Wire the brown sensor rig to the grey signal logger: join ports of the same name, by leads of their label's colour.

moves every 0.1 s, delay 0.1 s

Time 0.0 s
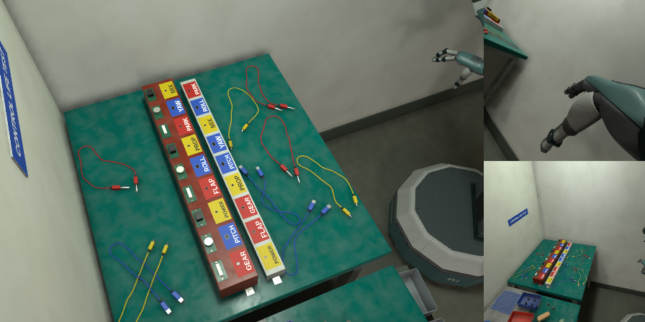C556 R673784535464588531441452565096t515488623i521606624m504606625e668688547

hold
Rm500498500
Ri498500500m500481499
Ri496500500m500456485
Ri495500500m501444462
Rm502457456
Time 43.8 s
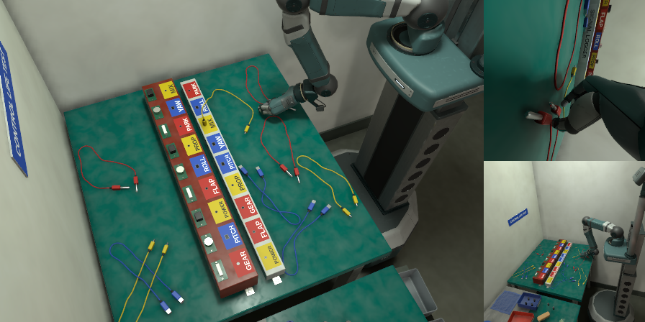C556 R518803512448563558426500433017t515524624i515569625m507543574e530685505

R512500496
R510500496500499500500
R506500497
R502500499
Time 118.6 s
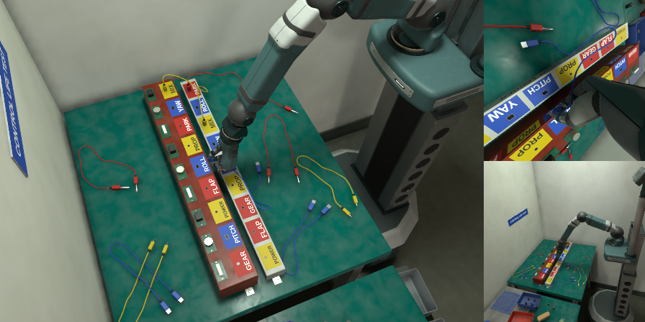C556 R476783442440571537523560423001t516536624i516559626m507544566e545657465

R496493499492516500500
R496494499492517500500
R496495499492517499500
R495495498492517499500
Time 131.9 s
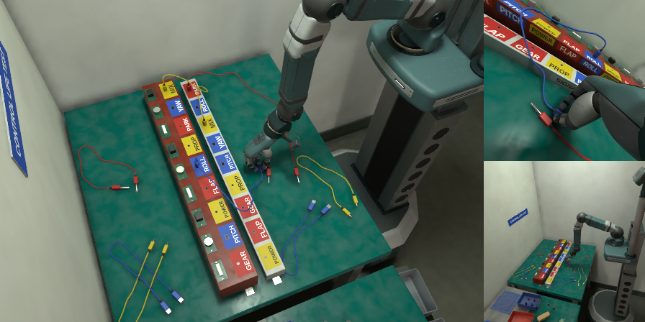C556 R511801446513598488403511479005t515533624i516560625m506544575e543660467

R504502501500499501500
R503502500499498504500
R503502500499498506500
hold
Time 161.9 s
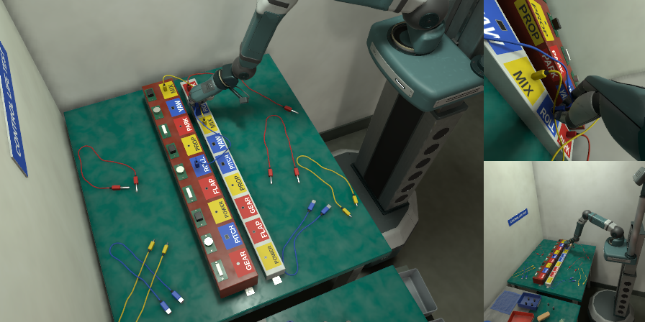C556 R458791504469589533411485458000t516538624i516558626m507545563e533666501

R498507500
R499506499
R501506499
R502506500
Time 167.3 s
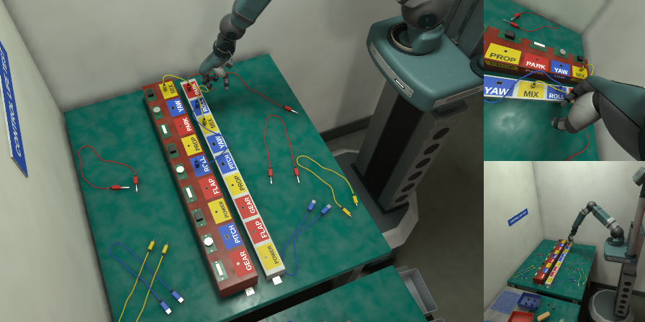C556 R479772504531594487408533521018t515524625i515569625m506543574e544644504

R514504505496514490500
R514504505496514490500
R514504505497515490500
R513504505497515490500
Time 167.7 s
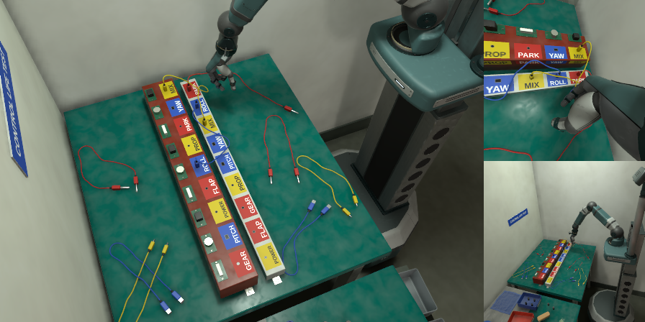C556 R485773506541587473421548538018t515524625i515569625m506543574e543645506

R514504505498515489500
R514504505498515489500
R514505505499515490500
R515505504499515490500
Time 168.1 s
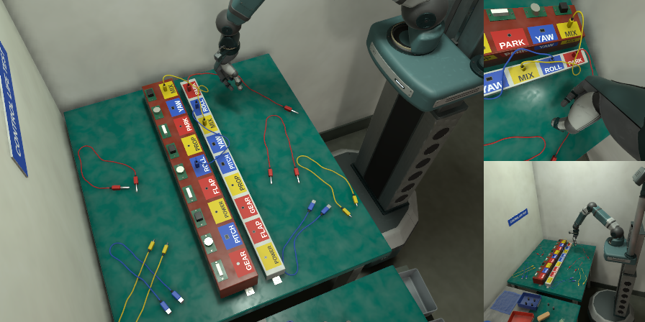C556 R491775507546579460441561553018t515524625i515569625m506543574e542647509

R515505504500515489500
R514505504500515489500
R514505504500515489500
R515505504501515489500
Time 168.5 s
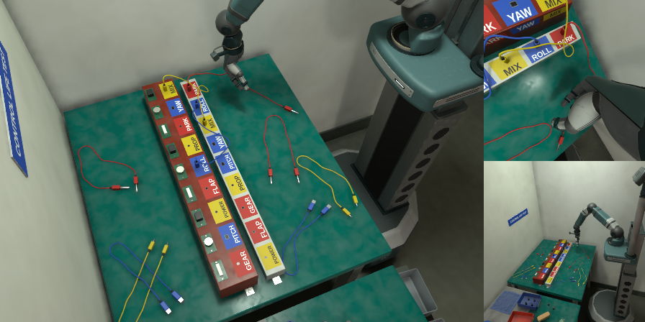C556 R498777509548571449465569564018t515524625i515569625m506543574e541650511

R515506504501515489500
R515506503502515489500
R514506503502515489500
R515506503503514489500
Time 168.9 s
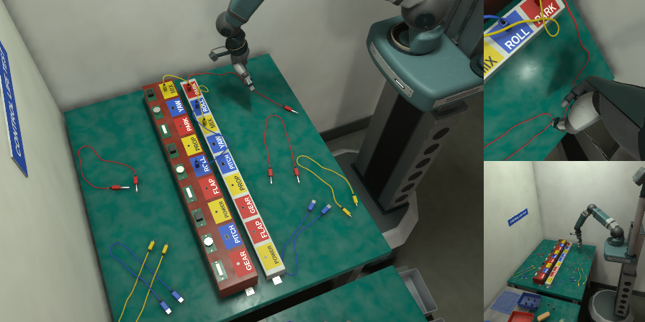C556 R505779510546565440493571571018t515524625i515569625m506543574e540653513

R515506504503514488500
R514506504503514488500
R514507503504513488500
R515507502504513488500
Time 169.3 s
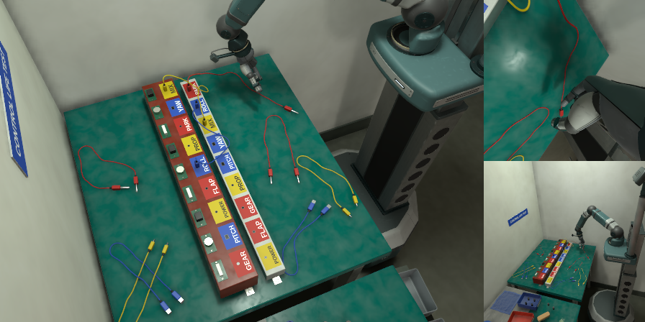C556 R511782512543560433521566573018t515524625i515569625m506543574e538658516

R515507502505513488500
R514507503505513488500
R513507503506512488500
R513508502506512487500
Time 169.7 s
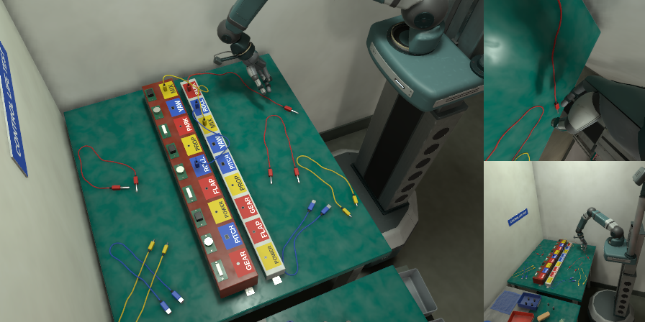C556 R517785514540558429546554571018t515524625i515569625m506543574e536663518

R513508502507512487500
R513508502507511487500
R512508502507510487500
R511509502507510486500
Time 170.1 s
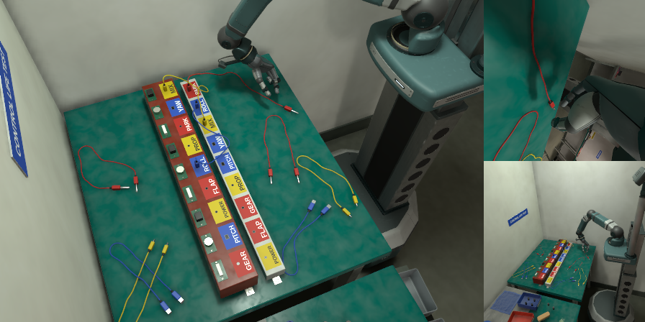C556 R523788515539558428567535565018t515524625i515569625m506543574e535671520

R510510502508510486500
R509510502508509486500
R507511501509508486500
R505512500509507487500
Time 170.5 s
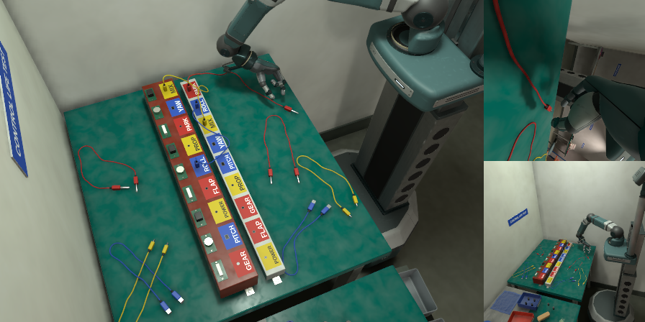C556 R527793516541558430581511557018t515524625i515569625m506543574e533681521

R502508500505504492500
hold
hold
hold
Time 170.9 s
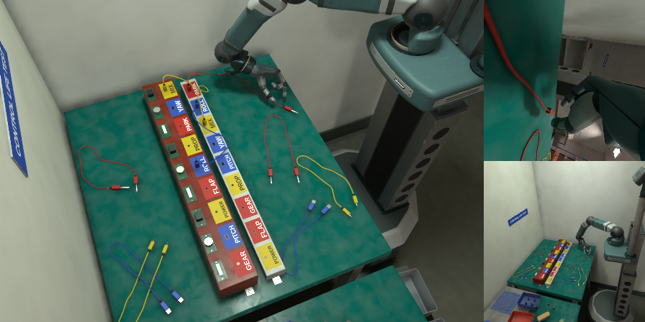C556 R528795516544559432584499554018t515524625i515569625m506543574e533689521

hold
R507503495500499500500
R514506490500498500500
R515509488500498501500
R513512490500498501500
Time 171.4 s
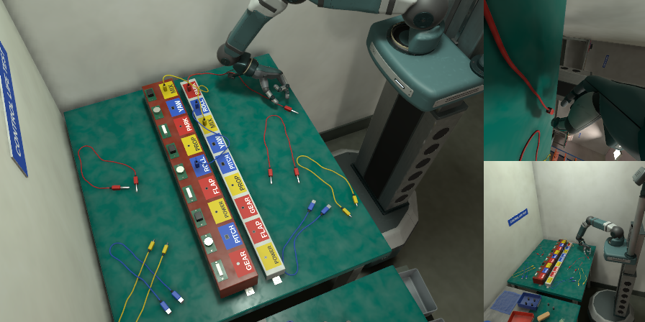C556 R531797514545559432584500555018t515524625i515569625m506543574e532689520

R509514493500498500500
R505513496
R502508499
hold
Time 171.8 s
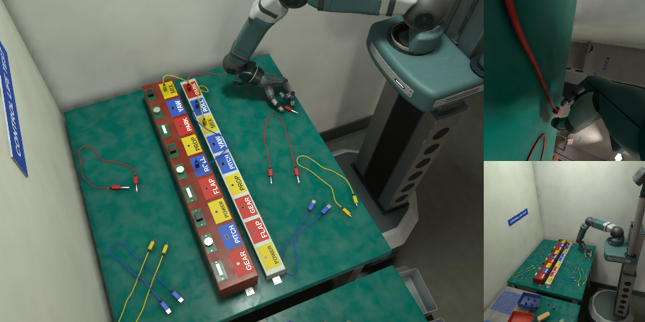C556 R536802511546559434582500557018t515524625i515569625m506543574e532691518

hold
R500500500t500506500i500495500
hold
Rt500506500i500495500
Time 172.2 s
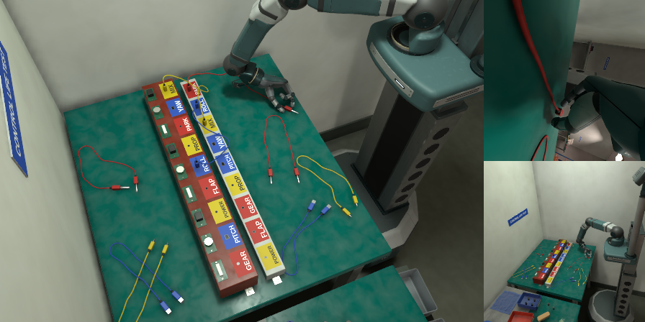C556 R536803511546559434582500557016t515525625i515569625m506543574e532692518

Rt500505500i500495500
Rt500505500i500495500
Rt500505500i500494500
Rt500505500i501494500
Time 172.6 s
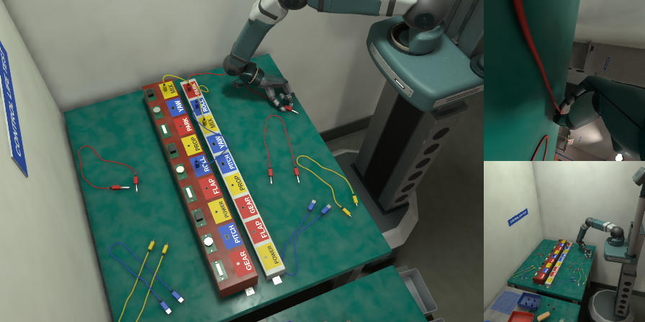C556 R536803511546559434582500557005t515532625i515562626m506543574e532692518

Rt500503499i500496499
Rt500507497i501493497m500500498
Rt501511496i502489496m500500497
Ri502490496m500500497
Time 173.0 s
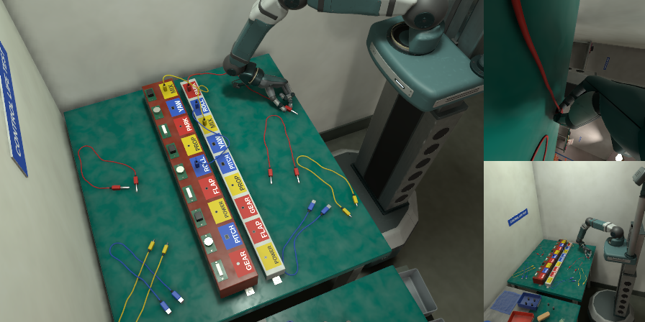C556 R536803511546559434582500557003t515534624i516560626m506544573e532692518

R500499500i502490497m500500497
R500498500m500500497
R500495500m500500497
R500492500
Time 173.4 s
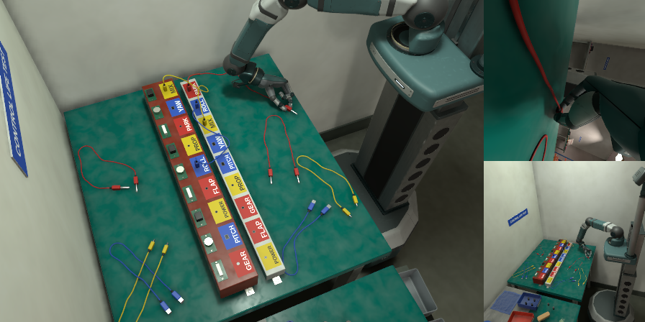C556 R536803511546559434582500557002t515535624i516560625m506544570e532691518

R500487500i501489496m500500497
R500485500
R500490500
Rm500500497
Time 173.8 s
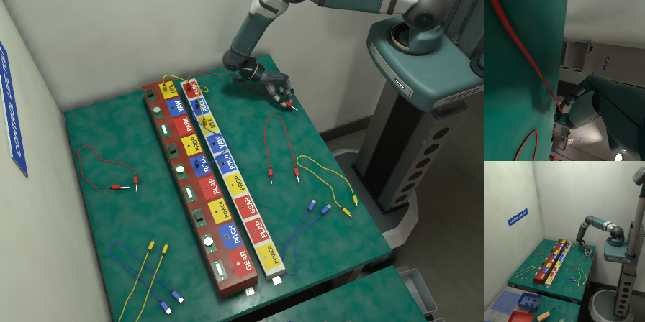C556 R536797511546559434582500557002t516535624i516559625m506544567e532686518

hold
hold
Rm500501498
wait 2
R500500501
